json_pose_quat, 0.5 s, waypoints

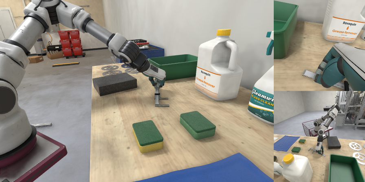R 826 -383 917, 33 13 -93, 36 -93 0, 0, tips 16 38 123, 17 53 124, 6 45 63, -10 43 56. Camera 164 -666 1207, 78 48 -40, 50 -86 -5
{"arm": {"position": [0.826, -0.383, 0.917], "rotation": [0.034, -0.966, -0.181, -0.179], "gripper": 0.000, "thumb": [0.016, 0.038, 0.123], "index": [0.017, 0.053, 0.124], "middle": [0.006, 0.045, 0.063], "ring": [-0.010, 0.043, 0.056]}}

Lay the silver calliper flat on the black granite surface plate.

{"arm": {"position": [0.825, -0.383, 0.917], "gripper": 0.069, "thumb": [0.015, -0.012, 0.123], "index": [0.015, 0.105, 0.124], "middle": [0.006, 0.043, 0.074], "ring": [-0.010, 0.041, 0.065]}}
